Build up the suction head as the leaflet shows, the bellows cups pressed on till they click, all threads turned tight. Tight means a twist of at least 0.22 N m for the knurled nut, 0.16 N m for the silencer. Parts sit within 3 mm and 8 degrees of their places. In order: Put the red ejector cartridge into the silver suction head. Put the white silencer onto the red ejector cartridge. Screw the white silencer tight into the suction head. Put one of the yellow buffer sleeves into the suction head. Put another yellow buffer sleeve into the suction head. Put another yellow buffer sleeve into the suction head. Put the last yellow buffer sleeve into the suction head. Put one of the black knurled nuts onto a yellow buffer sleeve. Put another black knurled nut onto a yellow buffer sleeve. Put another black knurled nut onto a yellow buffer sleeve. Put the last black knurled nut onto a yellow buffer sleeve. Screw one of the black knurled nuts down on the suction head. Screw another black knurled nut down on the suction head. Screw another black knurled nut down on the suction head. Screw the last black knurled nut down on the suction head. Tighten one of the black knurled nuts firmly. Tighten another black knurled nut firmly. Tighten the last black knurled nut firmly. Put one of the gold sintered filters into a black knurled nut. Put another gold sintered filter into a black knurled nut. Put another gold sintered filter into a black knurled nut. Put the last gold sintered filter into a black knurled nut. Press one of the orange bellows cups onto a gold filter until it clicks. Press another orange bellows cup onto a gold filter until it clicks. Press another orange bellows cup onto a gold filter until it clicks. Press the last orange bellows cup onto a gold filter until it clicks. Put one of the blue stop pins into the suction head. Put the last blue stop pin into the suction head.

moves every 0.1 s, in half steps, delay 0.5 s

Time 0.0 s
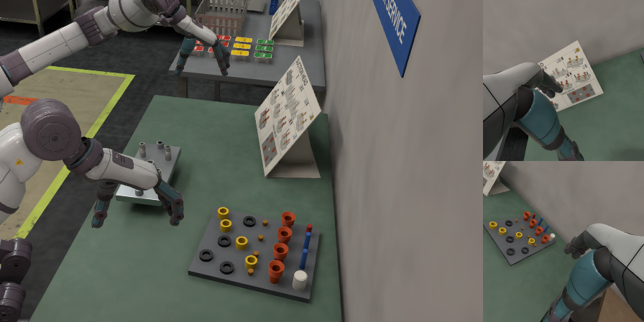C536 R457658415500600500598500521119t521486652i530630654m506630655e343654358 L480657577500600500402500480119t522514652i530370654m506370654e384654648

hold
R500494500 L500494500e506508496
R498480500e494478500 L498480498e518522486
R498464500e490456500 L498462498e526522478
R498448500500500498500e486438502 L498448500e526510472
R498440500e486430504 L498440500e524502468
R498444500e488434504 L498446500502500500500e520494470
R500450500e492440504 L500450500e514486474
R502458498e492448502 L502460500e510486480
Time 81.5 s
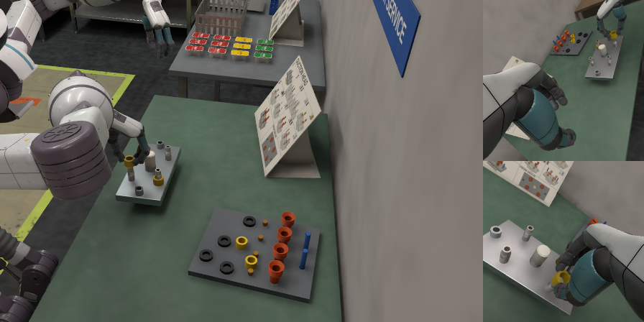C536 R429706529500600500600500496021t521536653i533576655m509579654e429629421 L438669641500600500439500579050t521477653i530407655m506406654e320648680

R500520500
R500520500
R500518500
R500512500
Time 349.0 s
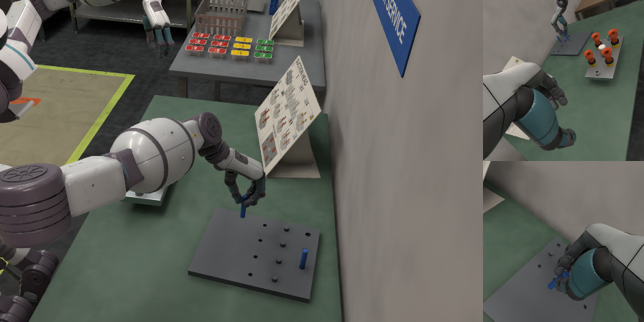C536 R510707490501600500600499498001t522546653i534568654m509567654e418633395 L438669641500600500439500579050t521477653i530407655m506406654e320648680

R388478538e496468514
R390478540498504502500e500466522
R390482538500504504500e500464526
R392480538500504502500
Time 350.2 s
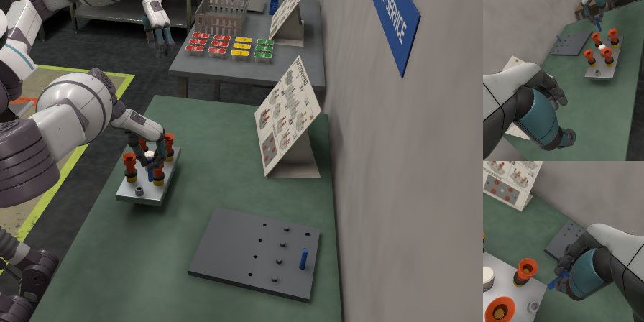C536 R445695510502600500599498489001t522546653i534568654m509567654e414614400 L438669641500600500439500579050t521477653i530407655m506406654e320648680

R500522500t499510497
hold
hold
hold
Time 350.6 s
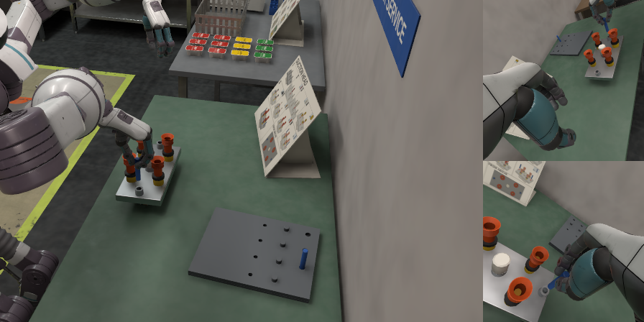C536 R437698513500600500599500487001t522546653i534568654m509567654e416613405 L438669641500600500439500579050t521477653i530407655m506406654e320648680

R500504500t499512496m499494497
R502510498
R502514498e502502500
R502512498t500512496i498494498m499493497
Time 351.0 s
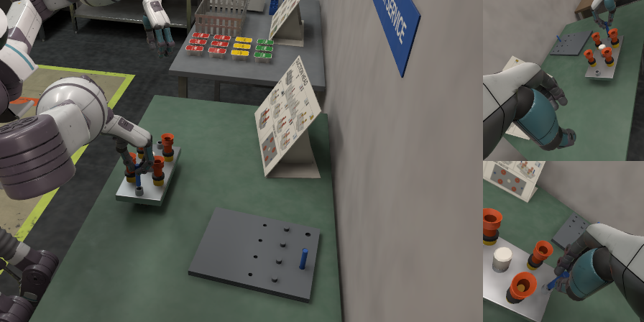C536 R437702513500600500599500487002t522545653i534568654m509567654e418616405 L438669641500600500439500579050t521477653i530407655m506406654e320648680

R500512500
R500512500t500513496
hold
R500502500
hold
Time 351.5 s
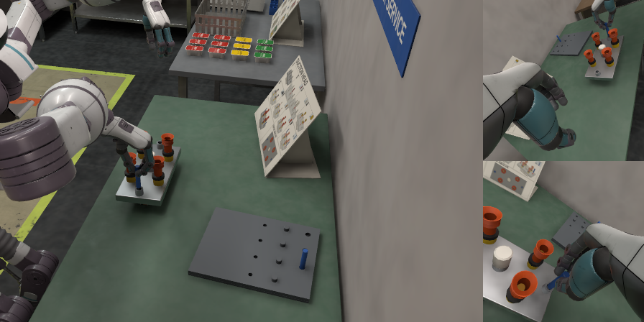C536 R437704513500600500599500487002t522545653i534568654m509567654e418617405 L438669641500600500439500579050t521477653i530407655m506406654e320648680

hold
R500508500
R500518500
R500524500
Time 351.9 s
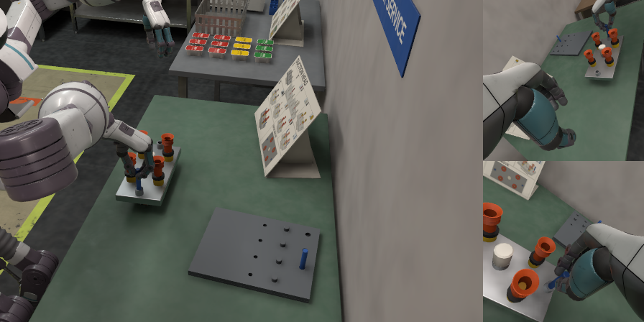C536 R437706513500600500599500487001t522546653i533568654m508567654e419618406 L438669641500600500439500579050t521477653i530407655m506406654e320648680

R500520500
R500512500
hold
Rt500514495i499492497m500492496
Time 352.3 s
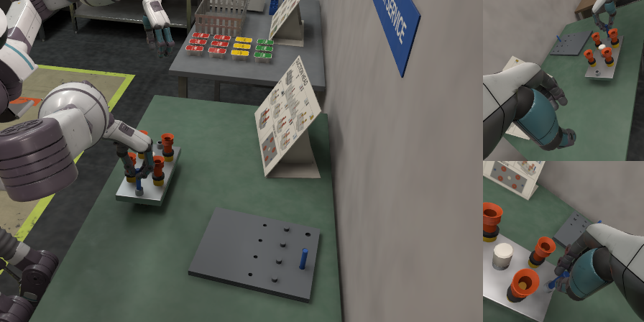C536 R437706513500600500599500487001t522546653i533568654m508567655e419618406 L438669641500600500439500579050t521477653i530407655m506406654e320647680

hold
hold
R500502500t500507498i499497499m499496498
R500500500t499500500i499500500m499500500
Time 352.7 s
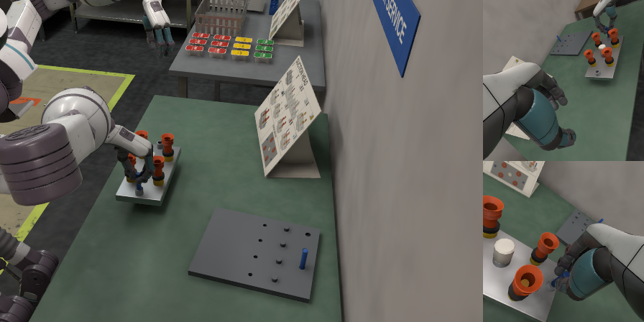C536 R437710513500600500599500487001t522546653i533568654m508567654e420621406 L438669641500600500439500579050t521477653i530407655m506406654e320647680

Rt500499500i499501500m500501500
Ri500501500m500501500
Rt500499500i500501500m500501500
R500498500i500502500m500502500
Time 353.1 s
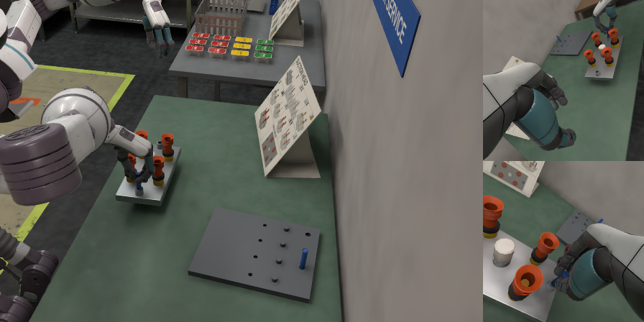C536 R437710513500600500599500487001t522546653i534568654m509566654e420621406 L438669641500600500439500579050t521477653i530407655m506406654e320648680

R500486500t500495500i500506500m500506500e494488498
R502468500t500491500i500511500m500514500e488478494
R506444496i500511500m500513500e478468486
R518430490t500495500i500506500m500507500e470464476
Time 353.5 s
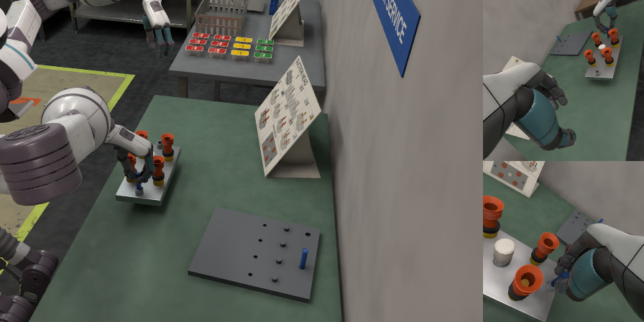C536 R437710513500600500599500487004t522544653i534569654m509568654e420621406 L438669641500600500439500579050t521477653i530407655m506406654e320648680

R550450474500498500500t500499500i500501500e470486460
R584482460e476512448
R604506450500496500500e482532446
R608512448502496500500e484536452
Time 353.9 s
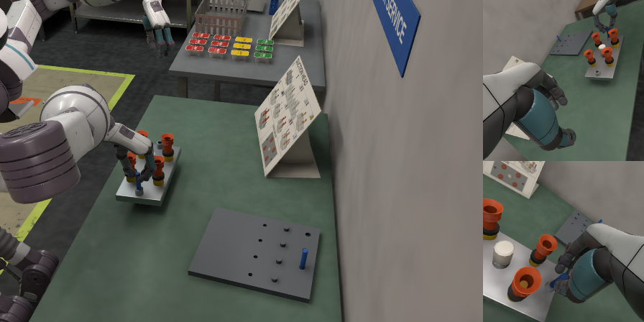C536 R437707513500600500599500487014t522540653i534575654m508574654e419619406 L438669641500600500439500579050t521477653i530407655m506406654e320648680

R606514450502496500500e486532458
R604512450500496498500e488528464
R604512450500494498500e492528474
R606512450e496530478
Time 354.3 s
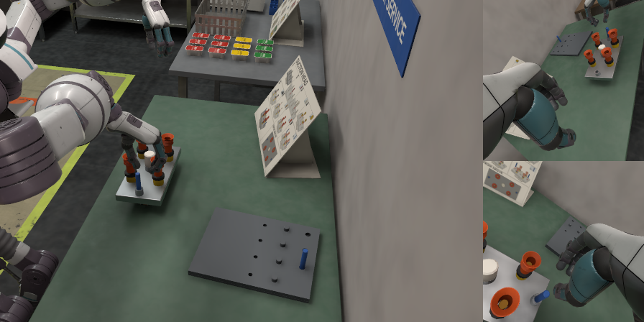C536 R446698509500600500599500489025t522535653i534581654m508581654e414616399 L437668641500600500439500579050t521477653i530407655m506406654e320648680

R606514450502496498500e498528482
R606514450500496498500e502528488
R606512450500494498500e504526492
R606512452e508526498
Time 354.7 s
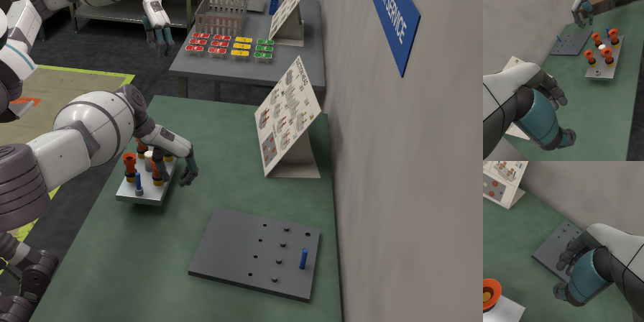C536 R470700497499600500600501492025t522535653i534580654m508581654e411623389 L438669641500600500439500579050t521477653i530407655m506406654e320648680

R606512452502496496500e510524502
R604514452500496498500e514524508
R604514450500494498500e518528512
R606512452e522530518
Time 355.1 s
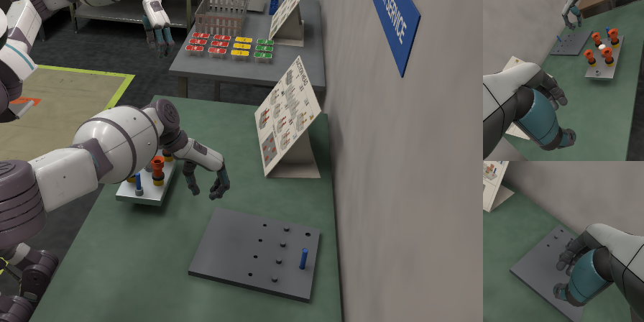C536 R489703488499600500600501495025t522535653i534580654m508581654e411627387 L438669641500600500439500579050t521477653i530407655m506406654e320648680

R606514452500496498500e524532522
R606512452500496498500e528528530
R604512452500496496500e530528534
R602514452500496496500e530534536
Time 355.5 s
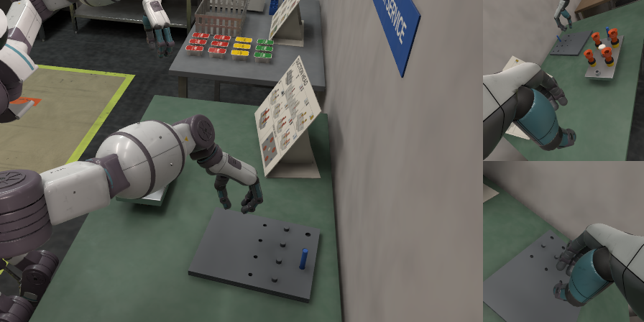C536 R510705479499600500600501498025t522535653i534580654m508581654e413632388 L438669641500600500439500579050t521477653i530407655m506406654e320648680

R590520460500496498500e530534540
R576526466500496498500
R548532482
R522532492
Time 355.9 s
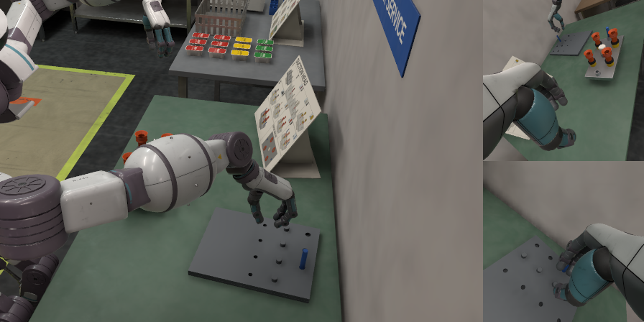C536 R532708469498600500600502501025t522535653i534580654m508581654e418638393 L438669641500600500439500579050t521477653i530407655m506406654e320648680

R504522500
hold
R500502502
hold
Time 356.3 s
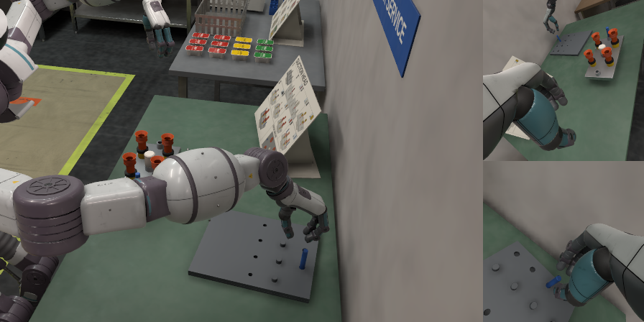C536 R550711460499600500600501504025t522535653i534580654m508581654e425645401 L438669641500600500439500579050t521477653i530407655m506406654e320648680

hold
hold
R500512498
R500526496
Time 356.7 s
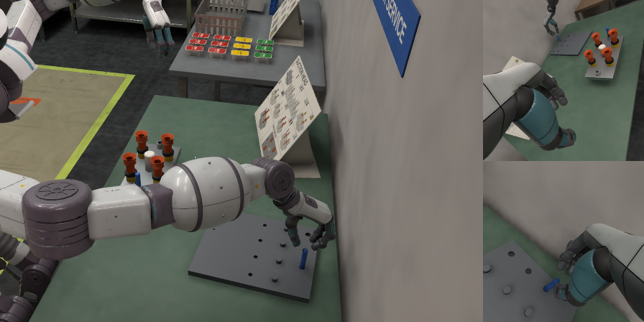C536 R553715459500600500600500504025t522535653i534580654m508581654e426648402 L438669641500600500439500579050t521477653i530407655m506406654e320648680

R500540496500498500500
R502540498e502518500
R502536500e504510504
R500526502
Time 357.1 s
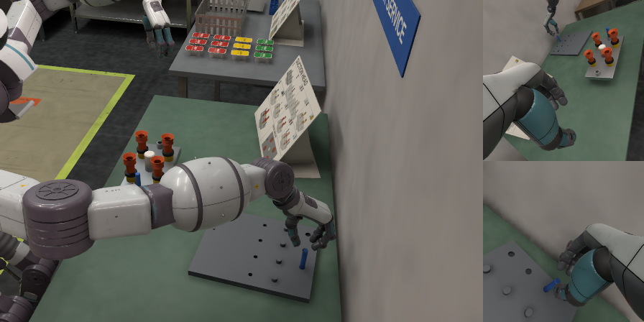C536 R553716459500600500600500504025t522535653i534580654m508581654e426648402 L438669641500600500439500579050t521477653i530407655m506406654e320648680

R498516502
hold
hold
hold
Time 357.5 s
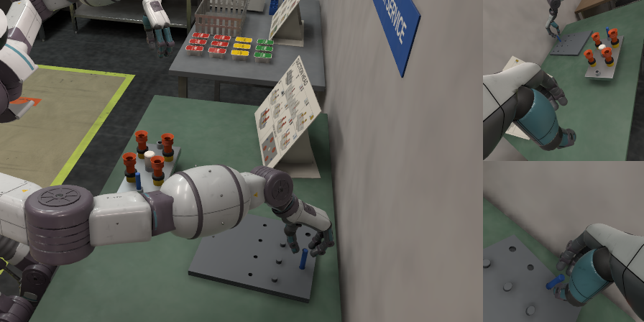C536 R553722459500600500600500505025t522535653i534580654m508581654e426652402 L438669641500600500439500579050t521477653i530407655m506406654e320648680

Rt499503500i500497500m501497500
Rt499504500i500496500m501495500
Rt500504500i500495500
Rt500504500i500495500m500495500
